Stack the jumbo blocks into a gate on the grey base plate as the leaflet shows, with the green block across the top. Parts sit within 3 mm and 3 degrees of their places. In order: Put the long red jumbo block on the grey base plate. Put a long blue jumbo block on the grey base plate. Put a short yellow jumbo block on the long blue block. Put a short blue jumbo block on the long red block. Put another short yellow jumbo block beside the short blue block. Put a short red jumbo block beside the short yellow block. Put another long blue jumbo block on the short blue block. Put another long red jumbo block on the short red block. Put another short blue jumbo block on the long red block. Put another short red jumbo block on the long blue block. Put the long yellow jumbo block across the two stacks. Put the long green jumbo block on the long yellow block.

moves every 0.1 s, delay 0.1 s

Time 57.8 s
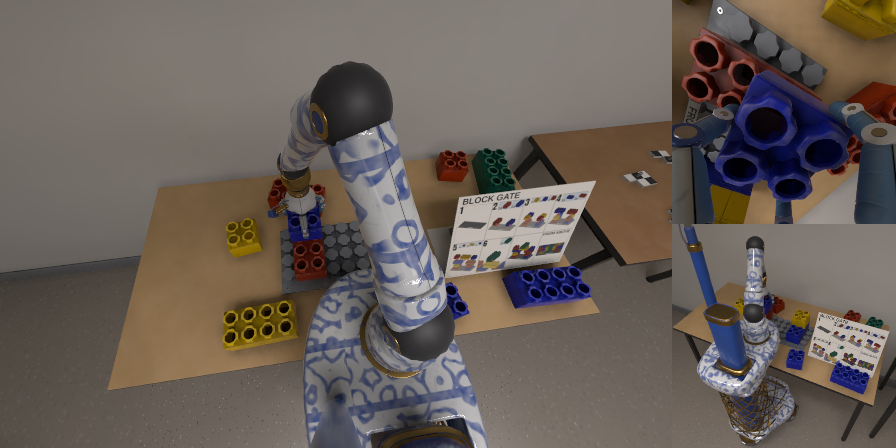C560 R474675356499600501485499599109t500440647i556531647m444531647e504548316 E492560

R500502500
R500504500
R500505500
R500505500i481492500m519492500
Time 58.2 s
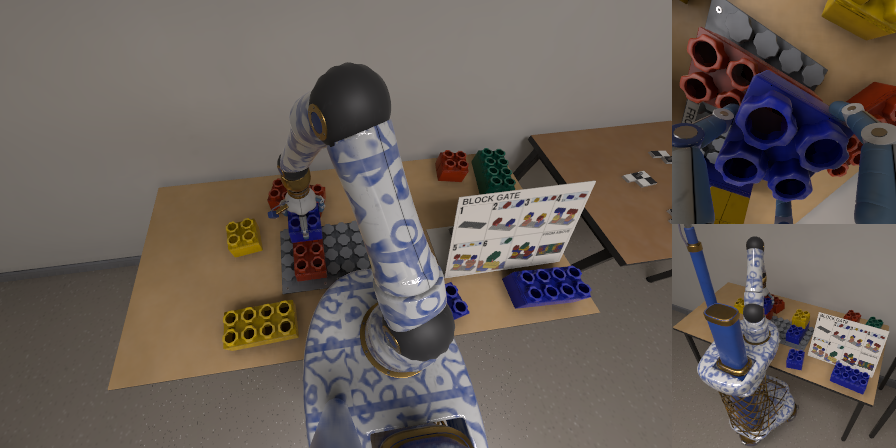C560 R473677356499600501485499599109t500440647i556531647m444531647e504548317 E492560

R500506500
R500506500500501500500
R500505500
R500505500
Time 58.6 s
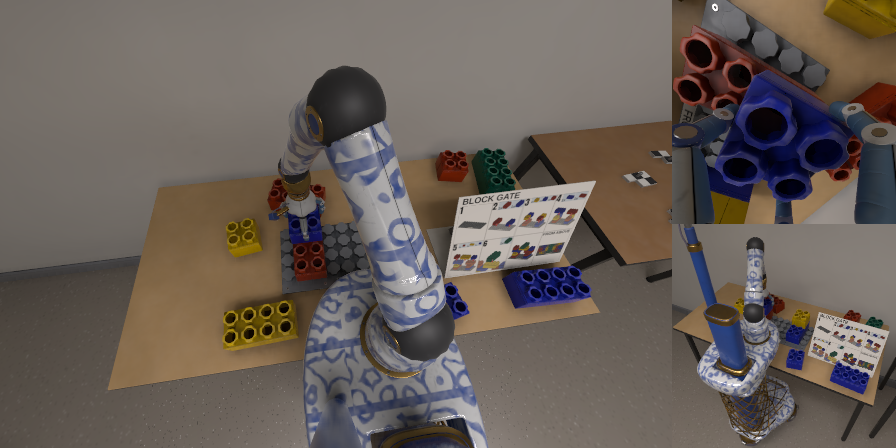C560 R473679356499600501486499599109t500440647i556532647m445531647e503550318 E492560

R500505500
R500506500
R500506500
R500505500
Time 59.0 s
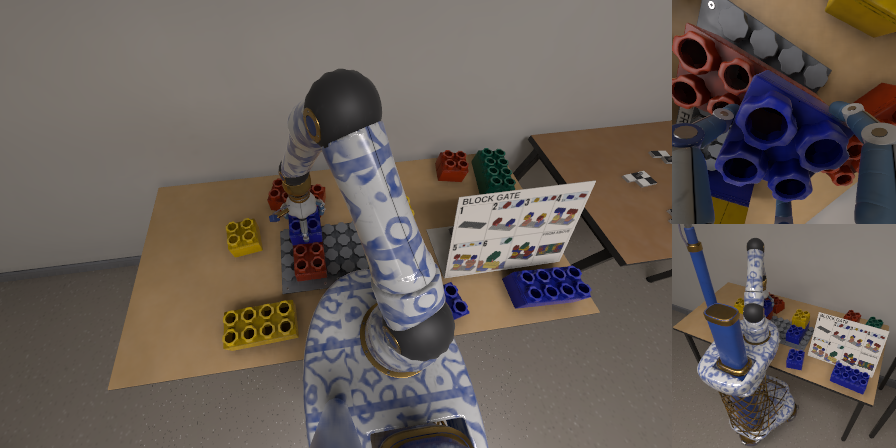C560 R473682356500600500486499599109t500440647i556532647m445531647e502551319 E492560

hold
R500501500
hold
hold
R500500500
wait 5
R500501500t500505501i490496501m509496501
R500502500t500499500i500500501m500500501
Ri501500500m499500500
Rt500499500i501501500m499501500
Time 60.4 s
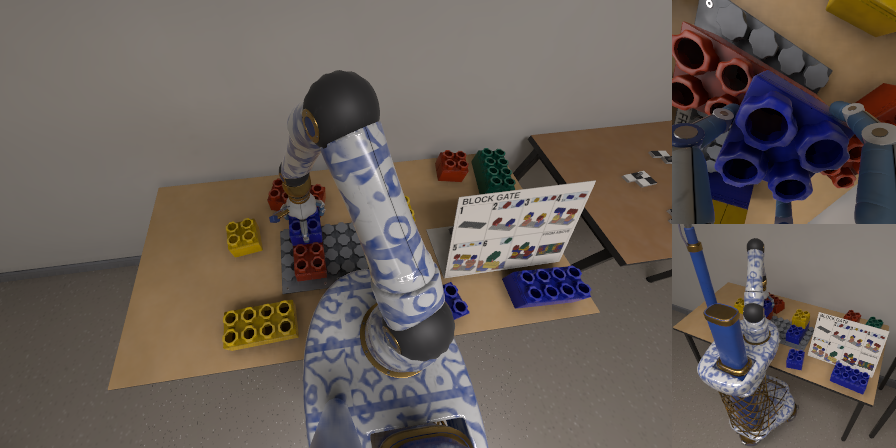C560 R473683357500600501486499599112t500439647i557532647m443532647e501552320 E492560

Rt500498500i501501500m499501500
Rt500497500i502502500m498502500
Rt500489500i507505500m493505500
Rt500487501i511507500m489507500
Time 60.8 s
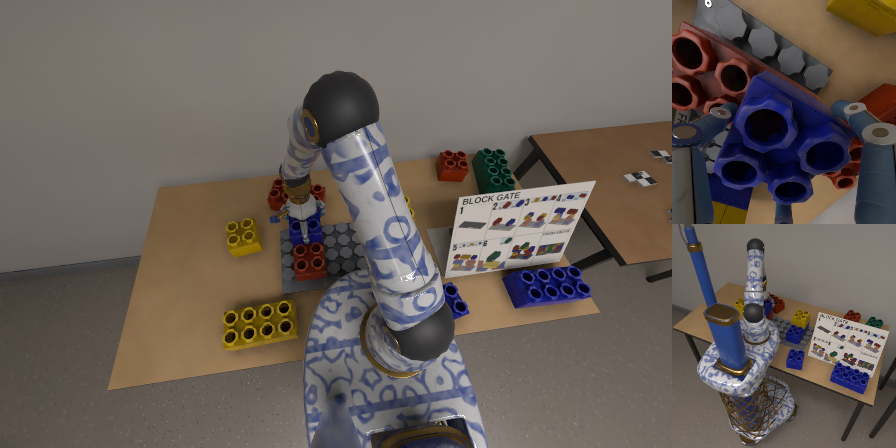C560 R473683356499600501486499599117t500437647i559533647m441533647e501552320 E492560

Ri508505499m491505499
Rt500492500m496503500
hold
R500495500t500497499
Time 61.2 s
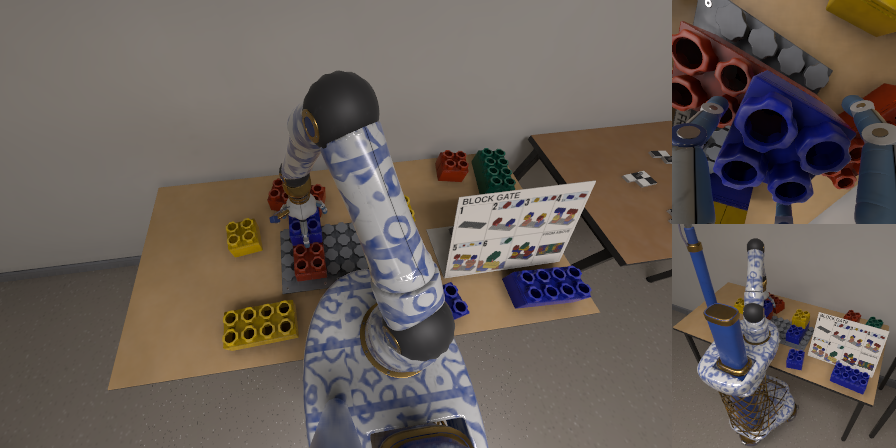C560 R473683356499600501486499599141t500423647i568539646m431540647e501552320 E492560

R500487500
R500473500
R500458500
R491453500500499500500m500500499
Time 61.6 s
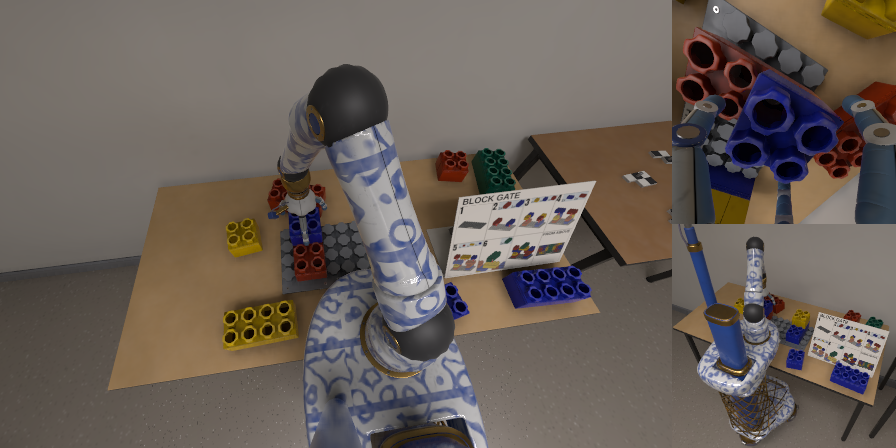C560 R473672356499600501486499599142t500421647i568539646m432540647e505546315 E492560

R477457500500498499500
R461470501500497499500
R449485501499496500500
R443497501499495500500
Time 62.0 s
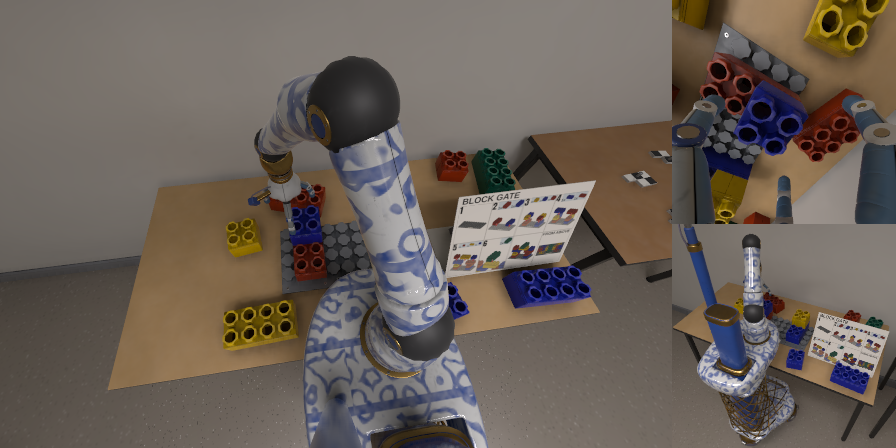C560 R462660357500600501483499599142t500421647i568539646m432540646e504543310 E492560

R441503500500495500500
R442509498501495500500
R445517497500496501500
R448525497500496501500
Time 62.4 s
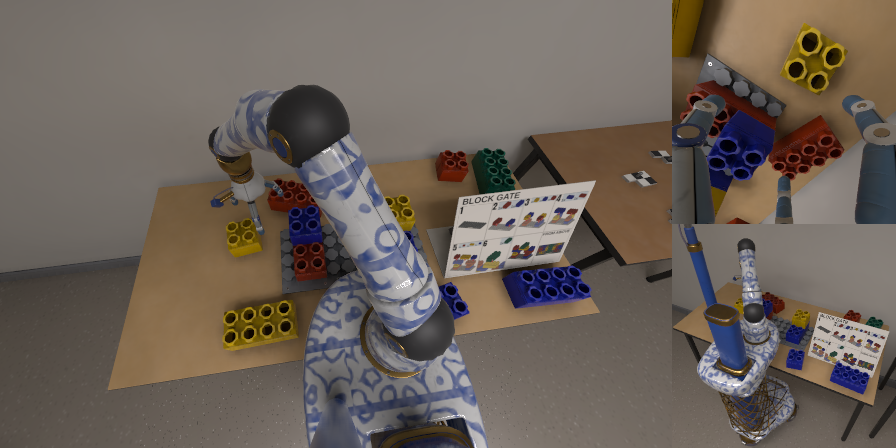C560 R435663356500600500476500597142t500421647i568539646m432540646e488555313 E492560

R452531497500496501500
R461535497501497501500
R473536498501498501500
R485530499
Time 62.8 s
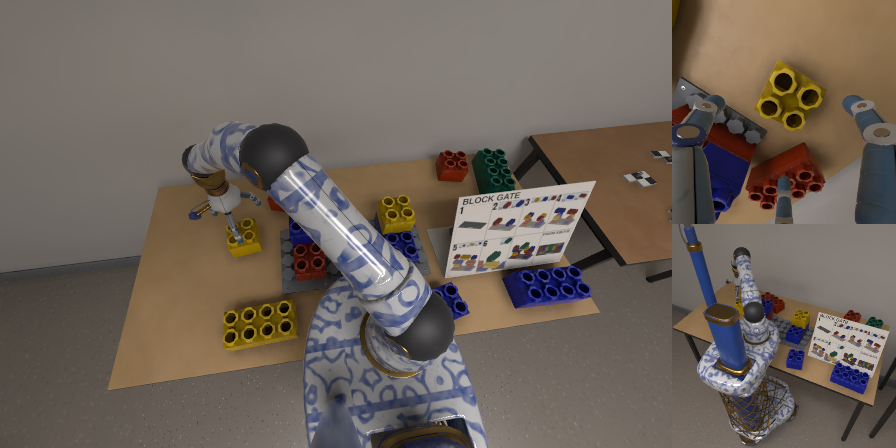C560 R420675355501600500472501596142t500421647i568539646m432540646e478567316 E492560

R494522500
R498512500
R499505500
R500501500
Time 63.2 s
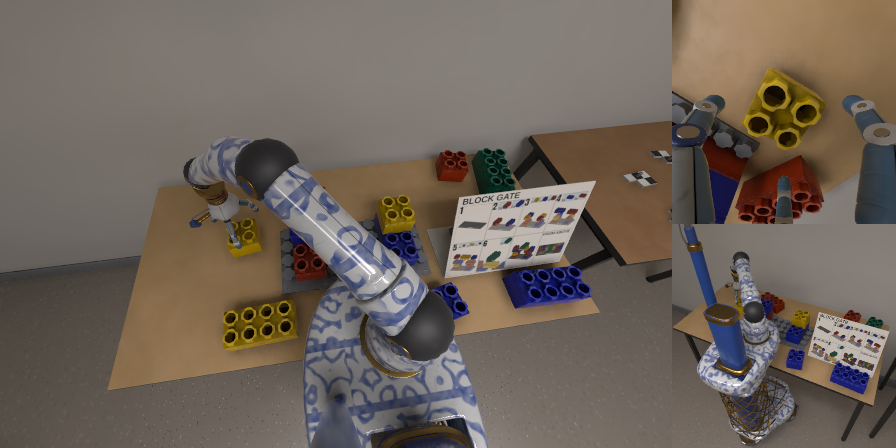C560 R417682355500600500471500596142t500421647i568539646m432540646e474575317 E492560

hold
hold
hold
R500509500t500503500i496498500m503498500
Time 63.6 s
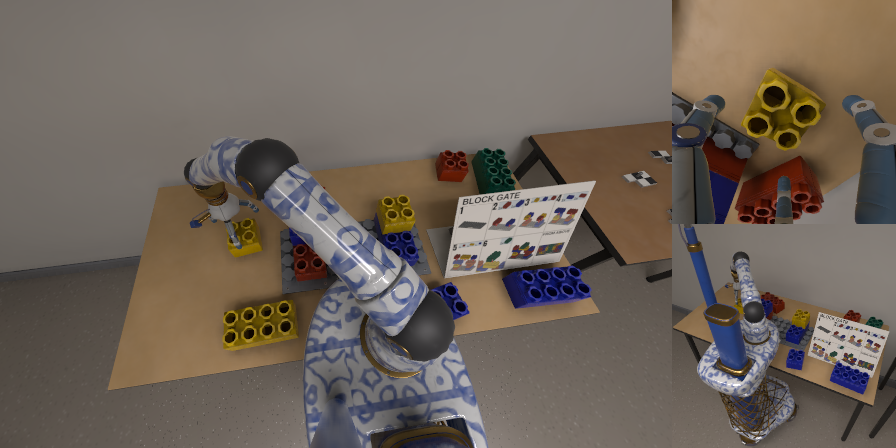C560 R417683355500600500471500596142t500421647i568539646m432540646e474575317 E492560

R500519500500499500500t500505500i495497500m505497500
R500527500t500505500i495497500
R500530500t500504500i495497500m505497500
R500528500t500503500i495497500m505497500
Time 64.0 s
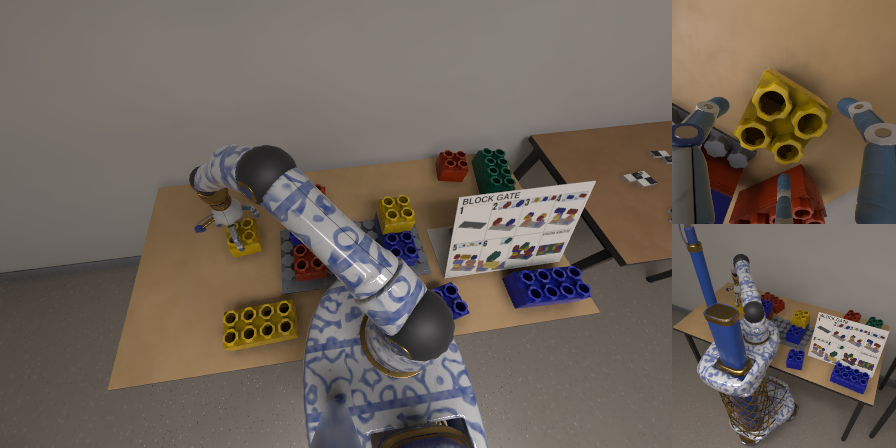C560 R417693355500600500470500596130t500426647i562536646m437537646e472582318 E492560

R500524500500500501500i495497500m505497500
R501518500t500503500i495497500m505497500
R501512500t500503500i495497500m505497500
R500506500t500504500i495497500m505497500
